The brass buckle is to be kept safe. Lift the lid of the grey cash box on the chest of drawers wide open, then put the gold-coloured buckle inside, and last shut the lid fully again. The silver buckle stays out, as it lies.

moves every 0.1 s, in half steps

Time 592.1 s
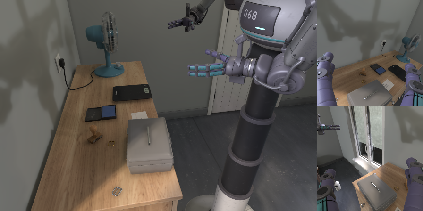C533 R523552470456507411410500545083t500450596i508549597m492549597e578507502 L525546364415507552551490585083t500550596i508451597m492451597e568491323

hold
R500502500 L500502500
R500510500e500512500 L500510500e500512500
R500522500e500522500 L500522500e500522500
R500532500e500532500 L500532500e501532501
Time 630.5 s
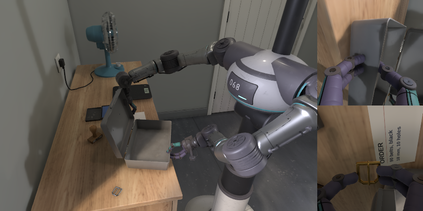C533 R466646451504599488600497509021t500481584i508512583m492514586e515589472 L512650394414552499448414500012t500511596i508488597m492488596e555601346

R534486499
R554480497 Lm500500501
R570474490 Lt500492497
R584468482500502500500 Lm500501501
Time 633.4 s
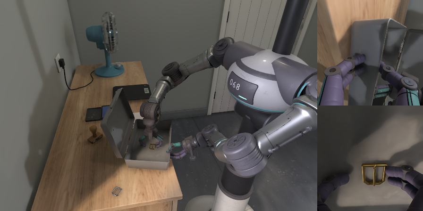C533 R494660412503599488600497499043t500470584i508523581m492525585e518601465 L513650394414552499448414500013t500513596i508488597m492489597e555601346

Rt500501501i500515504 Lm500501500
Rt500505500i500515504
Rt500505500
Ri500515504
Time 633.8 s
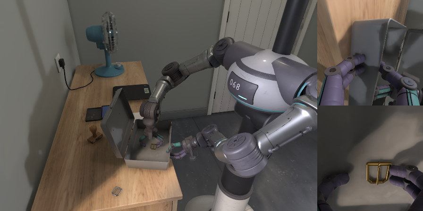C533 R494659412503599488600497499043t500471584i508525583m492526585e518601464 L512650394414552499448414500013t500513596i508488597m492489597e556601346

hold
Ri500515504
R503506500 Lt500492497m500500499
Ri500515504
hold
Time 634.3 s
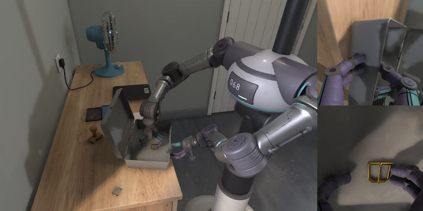C533 R494659412504599488600496499042t500473584i508527584m492526585e518601464 L512650394414552499448414500013t500512596i508488597m492489596e556601346

Ri500514504
hold
Lm500500501
hold
Ri500513504
R503500500 Lt500493497
R503484500
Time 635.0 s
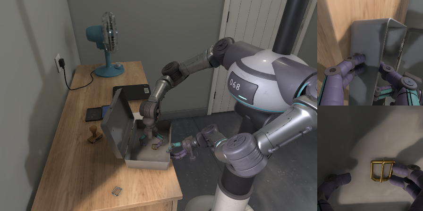C533 R494658412504599488600496499044t500473584i508531587m492526585e517600465 L513650394414552499448414500013t500512596i508488597m492488597e556601346

R503466500500500506500
R500446500501502510500t500499500i500503500
R500426500503504519500t500502500i500497500m500498499
R499410499506504527500t500499500i500497499m500501500e494474517
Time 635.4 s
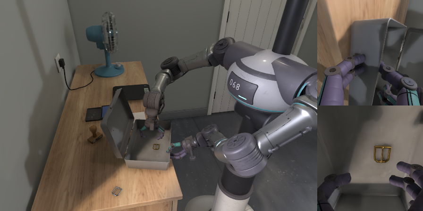C533 R494645412493599490600507498045t500474584i508534589m492526585e516596468 L512650394414552499448414500013t500513596i508488597m492488597e555601346

R487402498507504531500i500494497m500501500
R470404497507506534500t500498500i500494496
R455412495507506534500
R442420493507504534500m500501500
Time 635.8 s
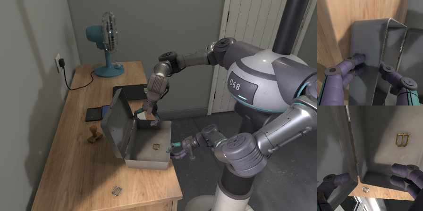C533 R488628412471596495596528495044t500472584i508528586m492527585e513590468 L512650394414552499448414500013t500513596i508488597m492488597e555601346

R432426491508504536500 Lt500493498
R427432491508506536500
R431440493507506531500t500499500
R439448493506504527500
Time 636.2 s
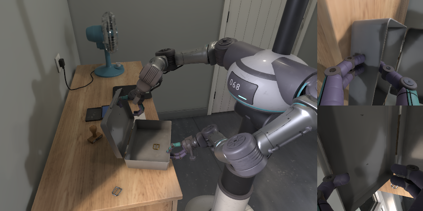C533 R471611410446584502584554494045t500471584i508528585m492527585e509584462 L512650394414552499448414500013t500513596i508488597m492488597e555601346

R452460495503502521500e492490483 Lm500500499
R469472496502502514500e496498487
R485484498502502509500
hold
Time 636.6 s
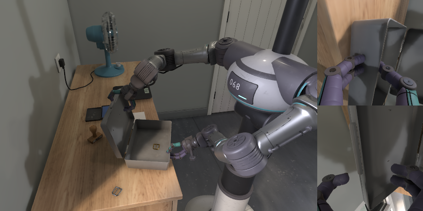C533 R465606409439579505579561494045t500471584i508528585m492527585e508582459 L512650394414552499448414500013t500512596i508488597m492488596e556601346

hold
Lm500500501
hold
R500500500
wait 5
Lm500501500
Lt500494497
hold
hold
hold
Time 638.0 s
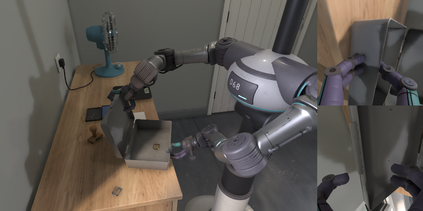C533 R465606409438579505578562494045t500471584i508528585m492527585e508582459 L512650394414552499448414500013t500513596i508488597m492488597e556601346

R481510503
R463520507
R459530505
R464538503
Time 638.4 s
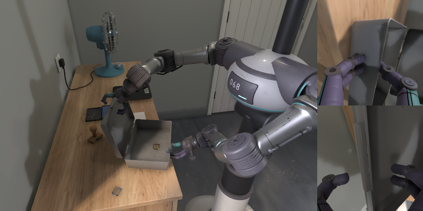C533 R458611410439579505579562494045t500471584i508528585m492527585e508583458 L512650394415552499448415500013t500513596i508488597m492488597e556601346

R484542501 Lt500493498
R507538499t500502500i500498500m500499500
R533514497t500504500m500498500
R553488495500500503500t500502500i500499500m500499500 Lt500495498i500498500m500499500
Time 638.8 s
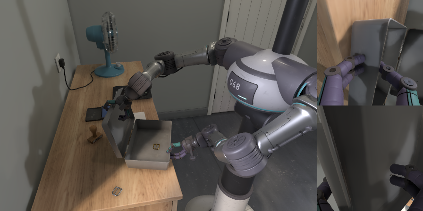C533 R459617410438579505578562494043t500472584i508527585m492527585e509586459 L512650394415552499448415500013t500513596i508488597m492488597e556601346

R568478494500500506500t500501500i500497500m500496500 L503496500t500497498i500497500m500497500
R578480494501500507500t500503499i500498499m500498499 L501490499t500496498i500499500m500498500
R585488492501500516500t500505499i500496499m500496499 L502482496t500501499i500496500m500495500
R587498494502502523500t500506499i500496499m500496499e506520500 L505476493t500500499i500499500m500499500
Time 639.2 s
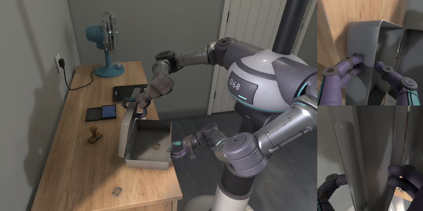C533 R475613409433574505574567495038t500475584i508524584m492524584e510586462 L513648394415552499448415500014t500511595i508486597m492485597e555600345

R574506495502502520500t500503499i500498499m500498499e506526492 L514474482500506500500t500506501i500496500m500496500
R560514494501500513500t500499500i500502500m500502500 L523474468500516500500i500499500m500499500
R553522495500500508500t500493501i500506502m500506502 L529478452500522500500t500508501i500496500m500496500
R550526495501500507500t500497501i500503501m500503501 L534480439501526501500t500503501i500499500m500499500
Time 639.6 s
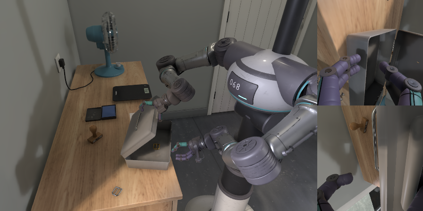C533 R489616408425566506566575494038t500475584i508524585m492524584e511591460 L517643387415552507448415505023t500517596i508483597m492482597e557594335

R547528495501500507500t500495501i500504501m500505501 L536484432501528501500t500505501i500496500m500496500
R546532493500498508500t500499500i500501500m500501500e493496477 L536486429500528500500t500502500i500498500m500499500
R543536493501498510500t500497500i500504501m500504501e475460461 L530490438500524500500t500505500i500495500m500496500
R540538496501500510500t500499500i500501500m500501500e470442441 L522494450500520500500t500501500i500499500m500499500
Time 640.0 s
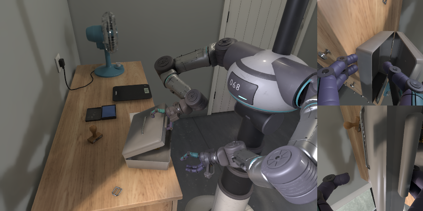C533 R499623406421561506560580496045t500472584i508528586m492528586e509590454 L524640373418551524451414514030t500521596i508480597m492480597e566585318

R535540500501502510500t500496502i500504502m500505502e479452430 L514498465500512500500t500504500i500496500m500496500
R533542500501502510500t500498502i500502501m500502501e492468420 L509500478500506500500t500506500i500494500m500494500
R535542500502500511500t500496503i500506503m500506503e501478412 Lt500509500i500491500m500490500
R533540500502500511500t500498502e509488413 L500500497500502500500t500511500i500489500m500489500
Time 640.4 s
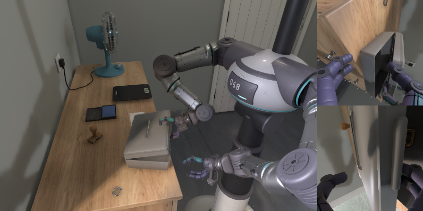C533 R507633406415552506552586497055t500467587i508534589m492534589e507583437 L526640368420552530451414517045t500529596i508472597m492472597e571582314

R527530500t500495504i500508504m500508504e513496434 L500500500t500509500i500491500m500491500
R521520500500502503500t500497504i500503502m500503502e512504459
R514516501t500496504i500504504m500504504e508508479
R510514499t500494506i500505506m500505506e506510489
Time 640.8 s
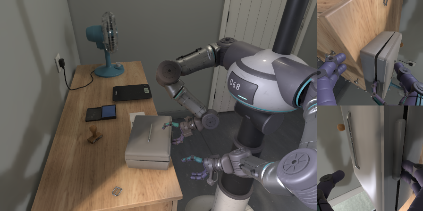C533 R511638406413550507549587496070t500463592i508543592m492543592e509583427 L526640368420552530452414518059t500536596i508465597m492465597e571582313

R516512499500500497500i500504506m500504506e506508486
R520512498499498496500i500499504m500499504e508506482
R517522498499500493500i500496501m500496501e508512488
R513532499500500492500i500496500m500496500e507518496
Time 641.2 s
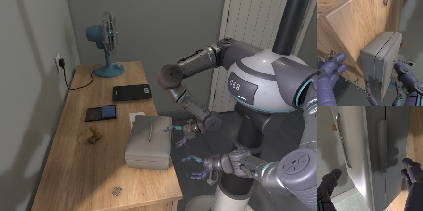C533 R514642406415553507553585496074t500458596i508543597m492543597e511585424 L526640368420552530452414518060t500536596i508465597m492465597e571582313

R506536500499500493500i500497499e506518500
R503532500499500493500
R503526500m500499500
R500518500
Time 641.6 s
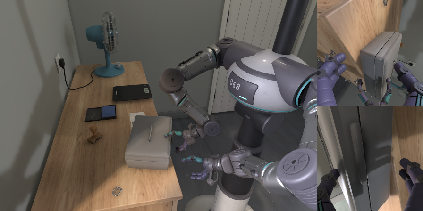C533 R515648406417556507556583496075t500455595i508541596m492541597e512589424 L526640368420552530452414518060t500536596i508465597m492465597e571582313

R500510500
hold
Rt500507502
R499502501t500508503
R499500501t500507503i500502501m500502500
